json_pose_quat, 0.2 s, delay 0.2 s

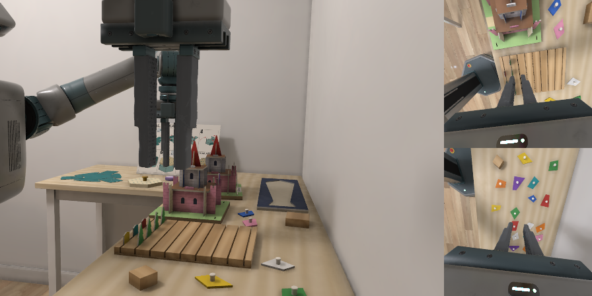R 561 -458 288, 0 0 -100, 96 -27 0, 30. L 521 78 199, 0 0 -100, 98 -22 0, 18. Base. Camera 600 -832 340, 6 99 -11, 100 -6 3
{"right": {"position": [0.561, -0.458, 0.288], "rotation": [0.001, 0.797, 0.604, -0.001], "gripper": 0.030}, "left": {"position": [0.521, 0.078, 0.199], "rotation": [0.001, 0.781, 0.625, 0.002], "gripper": 0.018}, "base": [0.000, 0.000, 0.000]}

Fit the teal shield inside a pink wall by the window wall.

{"right": {"rotation": [0.001, 0.797, 0.604, -0.002]}, "left": {"position": [0.449, 0.024, 0.112], "rotation": [0.000, 0.783, 0.622, 0.002]}}
